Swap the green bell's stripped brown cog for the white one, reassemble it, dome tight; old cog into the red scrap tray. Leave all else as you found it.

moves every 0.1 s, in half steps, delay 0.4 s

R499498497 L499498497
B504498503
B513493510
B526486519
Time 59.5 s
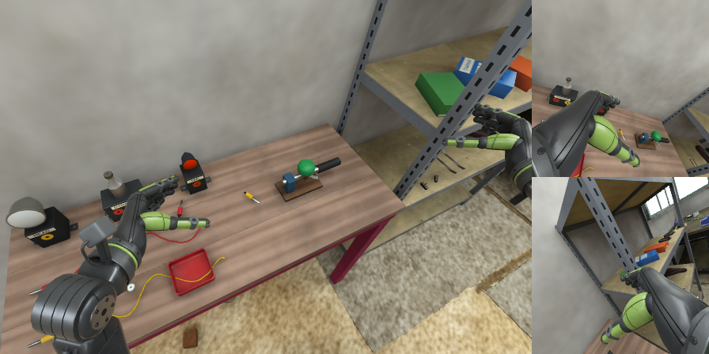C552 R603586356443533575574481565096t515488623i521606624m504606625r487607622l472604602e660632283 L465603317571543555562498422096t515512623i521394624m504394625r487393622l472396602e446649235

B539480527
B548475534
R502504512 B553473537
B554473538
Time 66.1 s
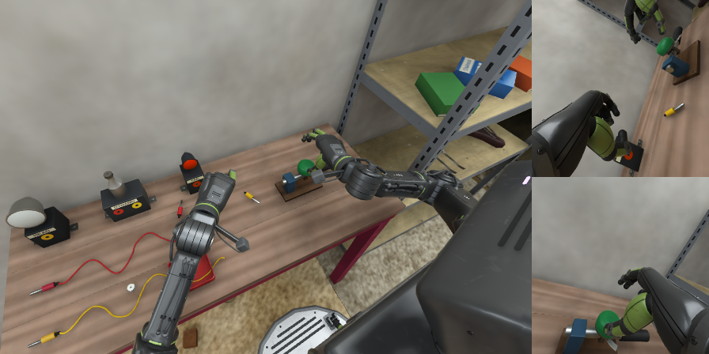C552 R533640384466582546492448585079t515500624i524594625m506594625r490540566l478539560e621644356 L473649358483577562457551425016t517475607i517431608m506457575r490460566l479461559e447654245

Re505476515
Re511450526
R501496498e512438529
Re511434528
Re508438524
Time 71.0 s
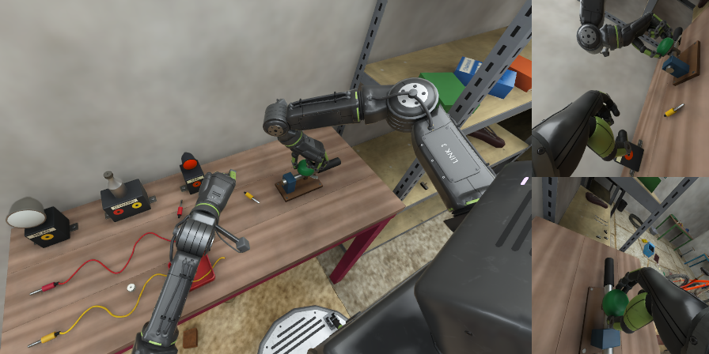C552 R534655386500600500600500504048t515515624i524578625m506578625r490540564l479539558e575582365 L473649358483577562457551425016t517475607i517431608m506457575r490460566l479461559e447654245

R501498503499418502500t497534490r500500497l500500498e532470500
R501498503499400502500
R502498501500390500500t497534490r500501497l500501498
R503498499500390500500e569478504
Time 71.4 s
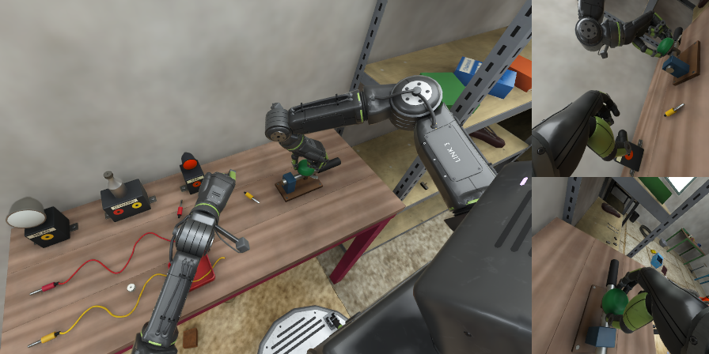C552 R534655385500600500595500531046t520515625i523578625m505576625r490540561l479540555e578580365 L473649358483576562457551426016t517475607i517431608m506457575r490460566l479461559e447654245

R503498499500392500500
R503498497500390500500t502535490i498482496m500484495r499501499l500501498e602510508
R503498497500390500500
R503498497497392501500e611540501
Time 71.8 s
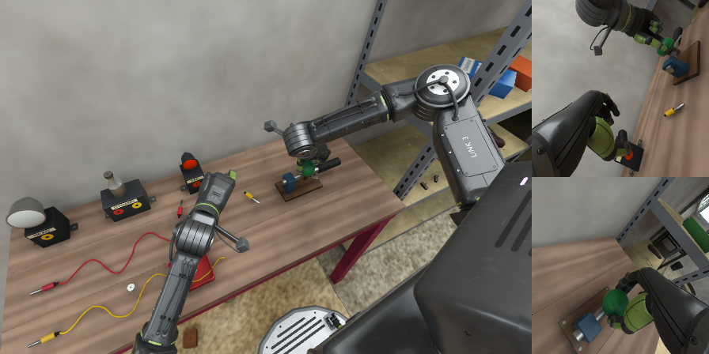C552 R534655386500600500547500588047t514515624i524576625m506576625r490541558l479541553e590574366 L473649358483577562457551426016t517475607i517431608m506457575r490460566l479461559e447654245

R503498499497396501500r500501499
R503498499499400502500
R503498497500414500500
R503498499498428499500
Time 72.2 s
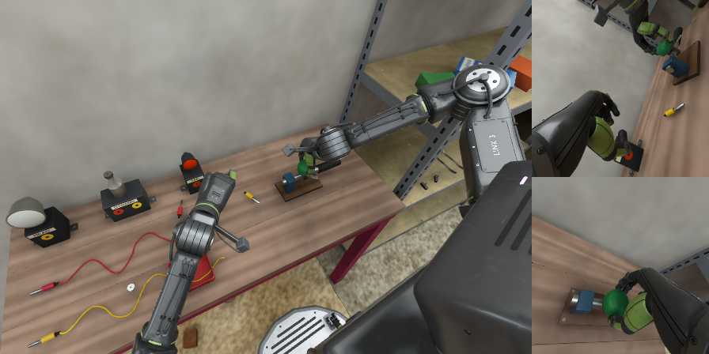C552 R533655386500600500469500595047t514515624i524577625m506577625r490542557l478542551e613578367 L473649358483577562457551425016t517475607i517431608m506457575r490460566l479461559e447654245

R503498499498436499500
R503498499497440501500
R502498501497440501500t504534491i498480496m500482495r500501500e511536504
R502498501498438499500e512560509
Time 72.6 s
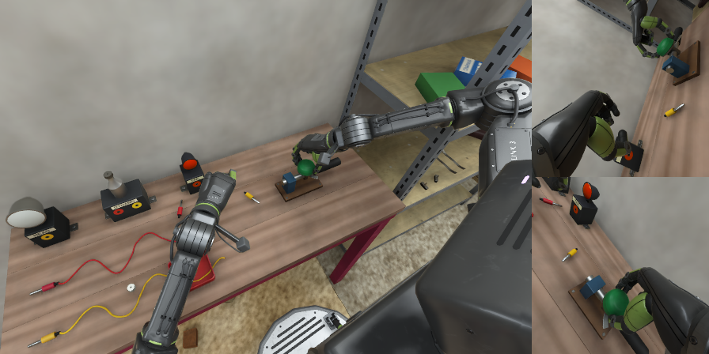C552 R533655386501600501421500562047t514516624i524577625m506577625r490542556l478542551e624581365 L473649358483577562457551425016t517475607i517431608m506457575r490460566l479461559e447654245

R502498501500436500500e505568510
R501498498500428500500e486574514
R503498499498418499500e467570517
R503498499498408499500
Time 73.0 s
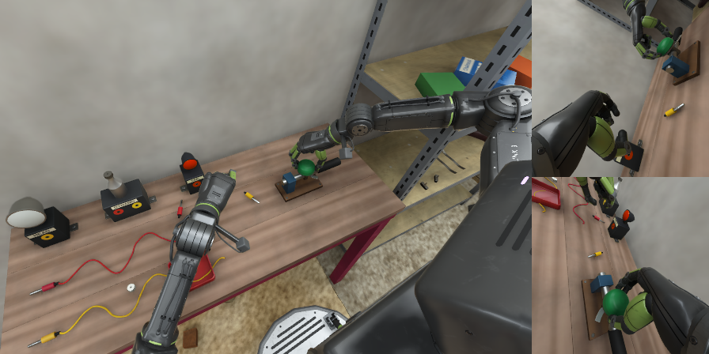C552 R533655386500600500402500520047t514515624i524577625m506577625r490543556l478542551e628585365 L473649358483577562457551425016t517475607i517431608m506457575r490460566l479461559e447654245

R503498499500398500500
R501498498500392500500
R501498498500390500500e391504515
R503498499500390500500e387486509
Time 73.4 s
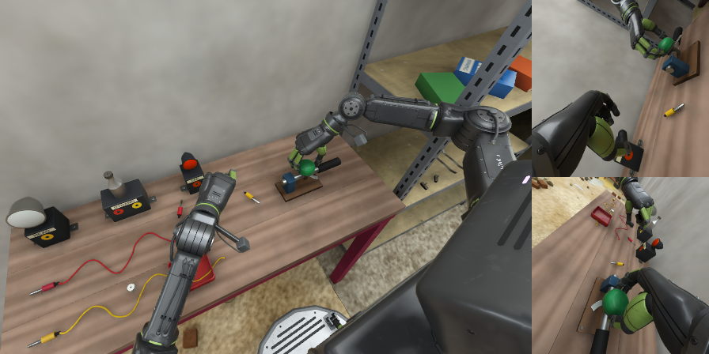C552 R534655386500600500406500466047t515515624i525577625m507577625r490543556l478542551e625600368 L473649358483577562457551425016t517475607i517431608m506457575r490460566l479461559e447653245

R503498499503390499500
R503498499503390499500
R503498499501390498500e404482486
R503498499501390498500e420468484
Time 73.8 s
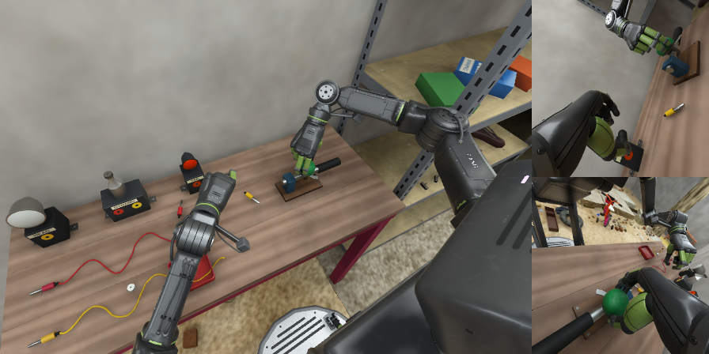C552 R534655386499600500467499405047t515515624i525577625m506577625r490543556l478542551e601603372 L473649358483577562457551425016t517475607i517431608m506457575r490460566l479461559e447654245

R501496498500392500500e436456483
R503496499500400500500e458462486
R503496499500416500500
R503496499500440500500e491482494
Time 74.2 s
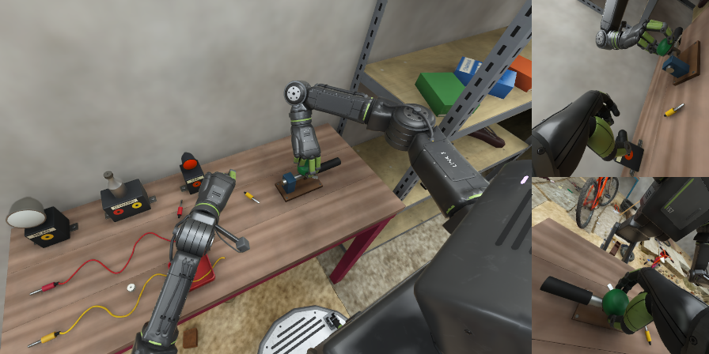C552 R534655386500600500537500407047t515515624i525577625m506577625r490543556l478542551e585601370 L473648358483577562457551426016t517475607i517431608m506457575r490460566l479461559e447653245

R503496499500470500500
hold
hold
R500498500502502501500t503529493i497484497m500487496
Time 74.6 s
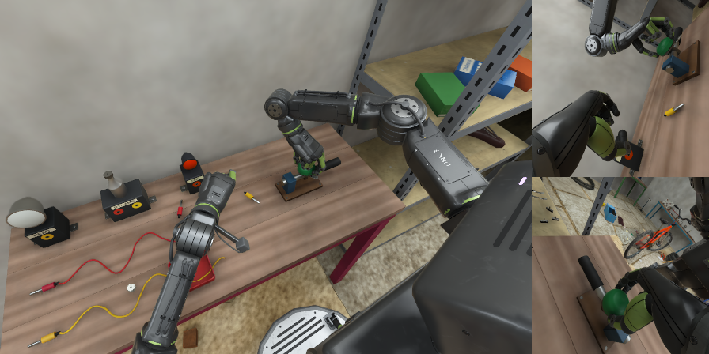C552 R534655386500600500589500454047t515515624i525577625m506577625r490543556l478542551e576593367 L473649358483577562457551425016t517475607i517431608m506457575r490460566l479461559e447654245

R500500500t501511499i499494499m500495499
Rt500499500i500501500m500501500
R500500500499506502500t500497500i501503500m500502500
R500500500499530502500t500495500i500504500m500504500
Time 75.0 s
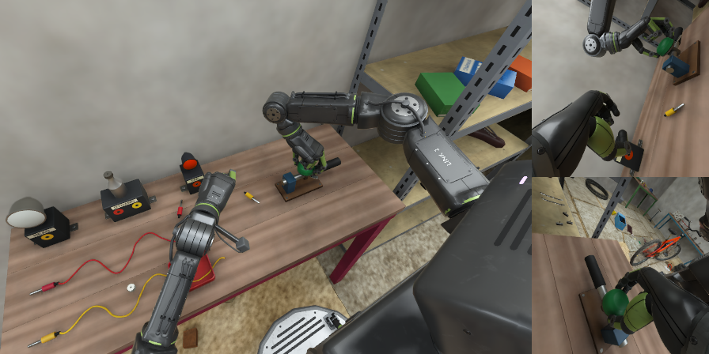C552 R534655386501600500590499457047t515515624i525577625m506577625r490543556l478542551e576593367 L473649358483577562457551425016t517475607i517431608m506457575r490460566l479461559e447654245

R502500501500556500500t501490500i500509500m500509500r500500503l500499501
R503500499500582500500t501494500i499508500m500509500r500500504l500498505e513514505
R503498499500602500500t500498500i499504500m500504500r500499504l500498504
R504498500500612500500i499499500m500499500r500498506l501499506
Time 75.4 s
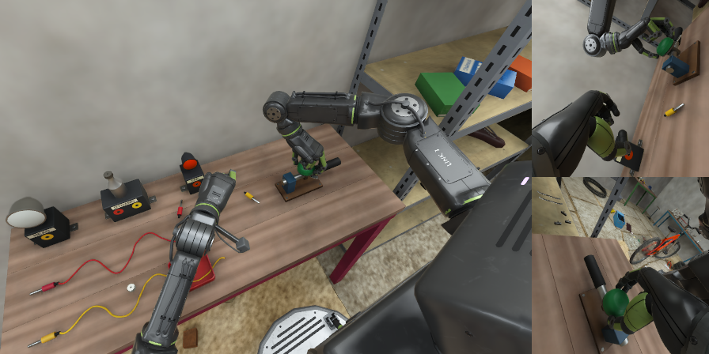C552 R533655386500600500588500453052t514513624i525580625m507580625r490543556l478542551e576593367 L473649358483577562457551425016t517475607i517431608m506457575r490460566l479461559e447654245

R505500498500612500500t500502500r500497504e573506516
R503498497502612501500r500498503l501500504
R501496498502612501500r500500502
R501496498499612502500r500500502e610492500
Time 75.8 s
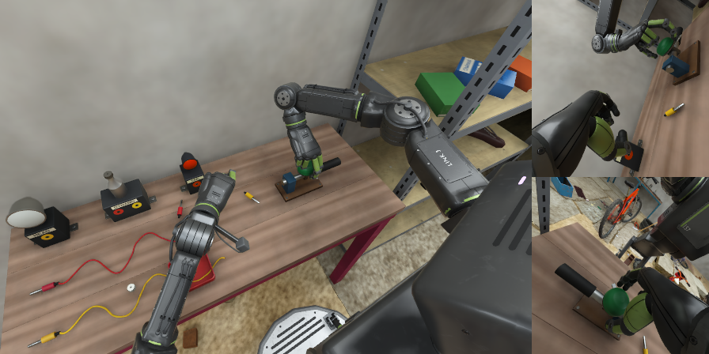C552 R533655386500600500543500410066t515506624i524587625m507588625r490542560l478540555e579596369 L473649358483577562457551426016t517475607i517431608m506457575r490460566l479461559e447654245

R503498499499612502500
R503498497501612503500e605480485
R501498496502610501500
R501496496501596503500
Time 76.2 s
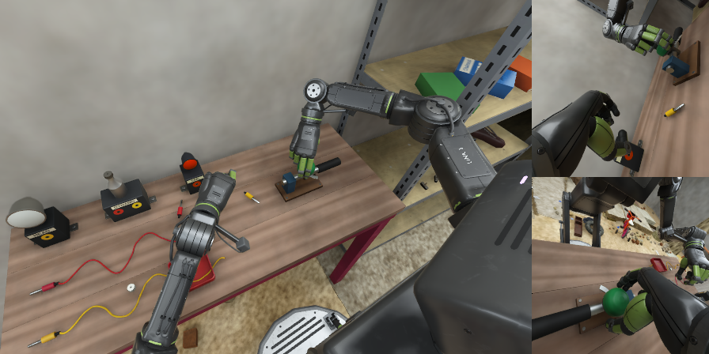C552 R533655386501600500453501412063t515508624i524586626m506586625r490540565l479539559e604596371 L473649358483577562457551426016t517475607i517431608m506457575r490460566l479461559e447654245

R500498496501584503500e544462481
R499498497502576501500
R499496497500568500500
R501498498500560500500
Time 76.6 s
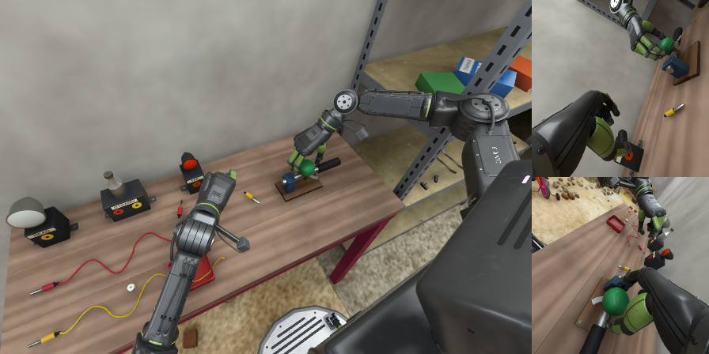C552 R534655386501600500407501463063t515508624i524586626m507586625r490540566l479539559e620592369 L473649358483577562457551425016t517475607i517431608m506457575r490460566l479461559e447654245

R501498496500554500500e491456490
R501498496500554500500e495482496
R500498496500560500500e499512504
R499498497500566500500e496532511
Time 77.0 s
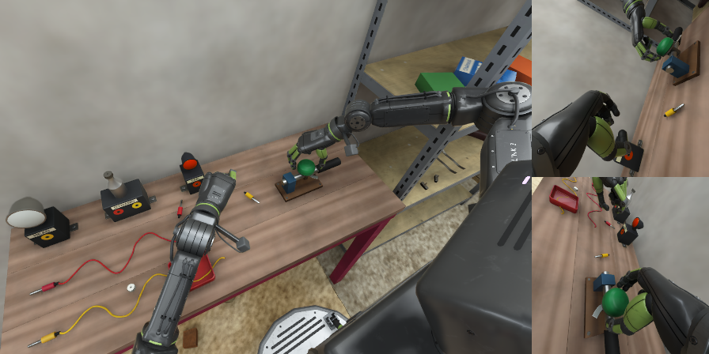C552 R534655386500600500401500516063t515508624i524586626m507586625r490540566l479539559e626583365 L473649358483577562457551425016t517475607i517431608m506457575r490460566l479461559e447654245

R500496500500570500500e490542515
R499496502502582501500e467534519
R500498500502600501500
R498498499502610501500
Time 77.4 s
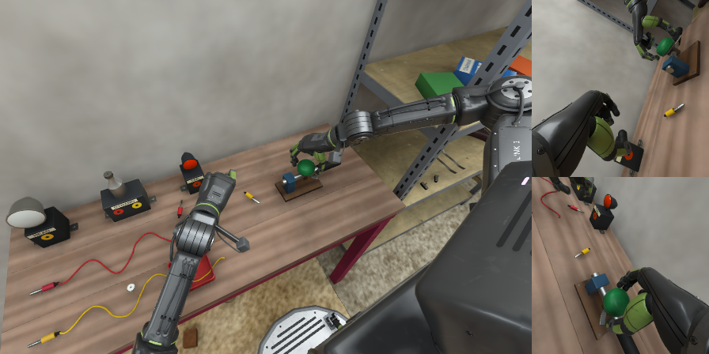C552 R534655385501600500416500555063t515508624i524586626m507586625r490540566l479539559e625579364 L473649358483577562457551425016t517475607i517431608m506457575r490460566l479461559e447654245

R499498497500612500500e395494515
R499498497501612498500e389490508
R499498497501614498500e392492501
R501498498500612500500
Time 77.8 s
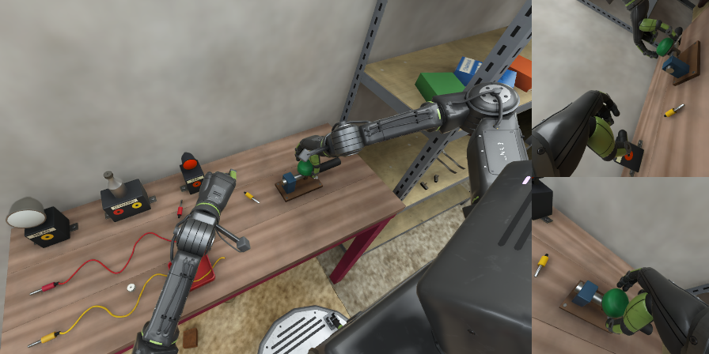C552 R534655386500600500467500594063t515508624i524586626m507586625r490540566l479539559e619585368 L473649358483577562457551425016t517475607i517431608m506457575r490460566l479461559e447654245

R501498496498612499500e413504491
R501498496498612499500e416488484
R501498498501612498500e423480478
R503496499501598498500e443492482
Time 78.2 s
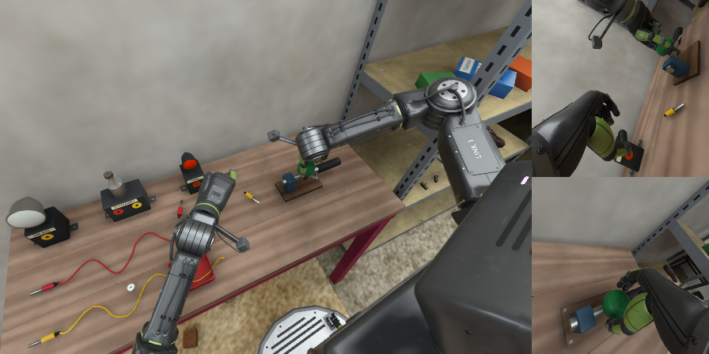C552 R533655386499600501547500588063t515508624i524586626m507586625r490540566l479539559e597584370 L473649358483577562457551425016t517475607i517431608m506457575r490460566l479461559e447654245

R500496500500578500500e463506490
R503498499500550500500
R503498499500520500500e491500496
hold
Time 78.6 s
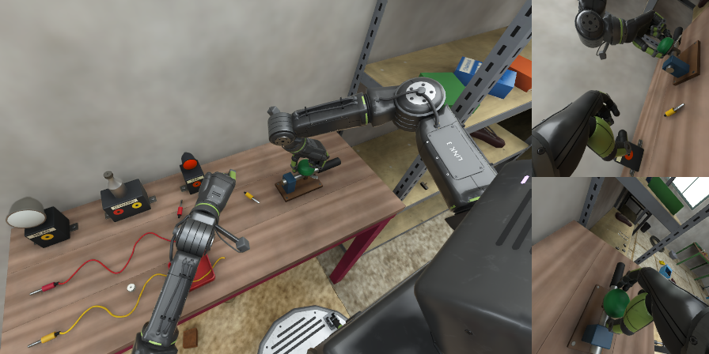C552 R533655386500600500597500526063t515508624i524586626m507586625r490540566l479539559e580583367 L473649358483577562457551425016t517475607i517431608m506457575r490460566l479461559e447654245

hold
Rt500502500i500498500m500497500
R503500499t500507500i500492500m500492500
Rt500506500i500497500m500497500
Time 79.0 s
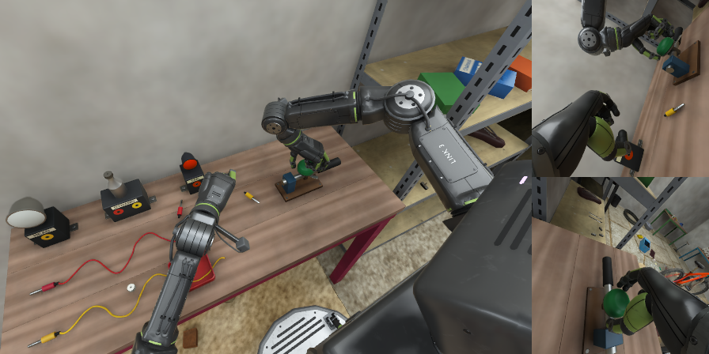C552 R533655386501600500600499496063t515508624i524586626m507586625r490540566l479539559e575583365 L473649358483577562457551425016t517475607i517431608m506457575r490460566l479461559e447654245

R503498499502494501500t500504500i500497500m500496500
R503498499502472501500t500504500i500495500m500495500
R503498499500444500500t500499500i500495500
R503498499498416499500i500495500m500500499
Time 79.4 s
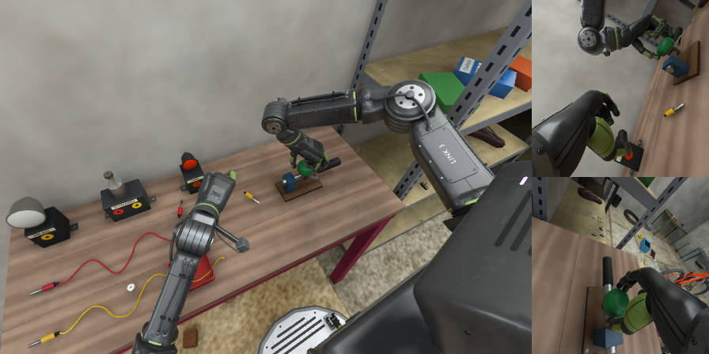C552 R533655386500600500600500496055t515511624i524581626m506581626r490540566l479539559e575583365 L473649358483577562457551425016t517475607i517431608m506457575r490460566l479461559e447654245

R502498501499398502500t500508499i500498499m500497499r500500499e540466501
R502498501499390502500t500518498i499495499m500493498r500500497l500500497
R501498498500390500500t501525496i499491499m500490498
R503498499500390500500t501523496i499491499r500500497e576478504
